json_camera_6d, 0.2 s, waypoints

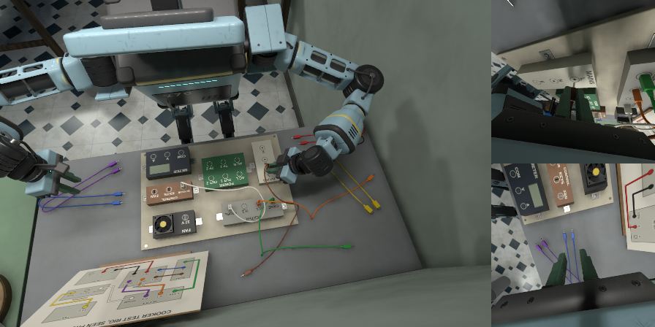R -488 63 744, 17 38 91, 16 90 -40, 25. L 88 18 923, -58 12 81, -36 85 -38, 11. Base. Camera 932, 0 -40 -91
{"right": {"position": [-0.488, 0.063, 0.744], "rotation": [0.972, -0.217, -0.092, 0.163, 0.900, -0.404], "gripper": 0.025}, "left": {"position": [0.088, 0.018, 0.923], "rotation": [0.737, 0.506, 0.449, -0.355, 0.854, -0.379], "gripper": 0.011}, "base": [0.000, 0.000, 0.000]}

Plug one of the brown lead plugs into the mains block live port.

{"right": {"position": [-0.488, 0.063, 0.744], "rotation": [0.972, -0.217, -0.092, 0.162, 0.900, -0.404], "gripper": 0.025}, "left": {"position": [0.088, 0.020, 0.928], "rotation": [0.737, 0.505, 0.449, -0.355, 0.855, -0.379], "gripper": 0.000}, "base": [0.000, 0.000, 0.000]}
